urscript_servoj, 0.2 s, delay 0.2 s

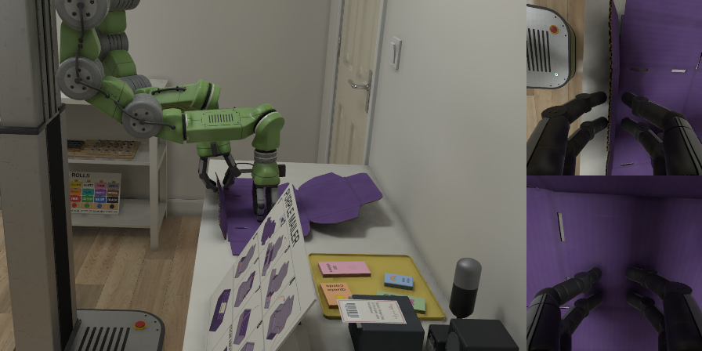R joints -7 -5 48 51 36 -112 -54, 523 -147 18, 4 0 -100, -13 99 -1, 27, tips 19 -22 146, 18 21 146, -18 23 147, -18 -23 147. L joints -42 -18 49 74 34 -121 -93, 398 -46 58, 18 2 -98, 98 9 18, 17, tips 18 16 147, 18 -17 146, -18 -15 147, -18 17 147. Torso joints 742. Base. Camera 420 -1680 689, 6 94 -34, 100 -4 5
servoj([-0.1170, -0.0820, 0.8413, 0.8829, 0.6299, -1.9515, -0.9436]) # right
rq_move(200) # right
set_thumb([0.019, -0.022, 0.146]) # right
set_index([0.018, 0.021, 0.146]) # right
set_middle([-0.018, 0.023, 0.147]) # right
set_ring([-0.018, -0.023, 0.147]) # right
servoj([-0.7366, -0.3164, 0.8543, 1.2925, 0.5874, -2.1123, -1.6191]) # left
rq_move(221) # left
set_thumb([0.018, 0.016, 0.147]) # left
set_index([0.018, -0.017, 0.146]) # left
set_middle([-0.018, -0.015, 0.147]) # left
set_ring([-0.018, 0.017, 0.147]) # left
set_torso([0.742])
set_base([0.000, 0.000, 0.0000])

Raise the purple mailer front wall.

servoj([-0.1253, -0.1307, 0.9059, 0.9046, 0.6542, -2.0039, -0.8381]) # right
rq_move(169) # right
set_thumb([0.019, -0.023, 0.147]) # right
set_index([0.018, 0.035, 0.150]) # right
servoj([-0.7224, -0.3382, 0.8605, 1.3070, 0.6162, -2.1207, -1.6547]) # left
rq_move(251) # left
set_thumb([0.018, 0.008, 0.147]) # left
set_index([0.018, -0.009, 0.147]) # left
set_middle([-0.018, -0.006, 0.147]) # left
set_ring([-0.018, 0.009, 0.147]) # left
set_base([0.000, 0.000, 0.0001])
